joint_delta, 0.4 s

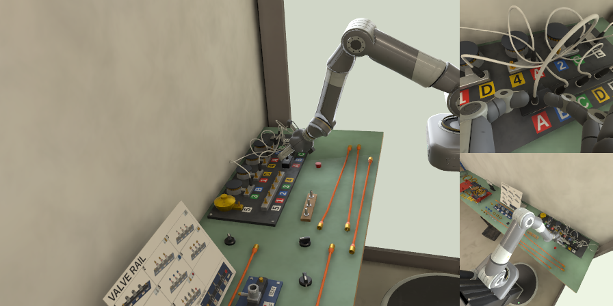R joints -1 53 -14 110 20 -31 107, 714 -189 67, 64 -33 -69, -44 -90 2, 22, tips 0 -24 158, 30 125 157, 0 22 160, -30 124 157. Torso joints 879. Base. Camera 273 1548 1019, 33 -82 -46, -94 -32 -12

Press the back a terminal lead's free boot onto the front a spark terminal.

R500500500499500502500491t500505500i500500500m500495500r500500500
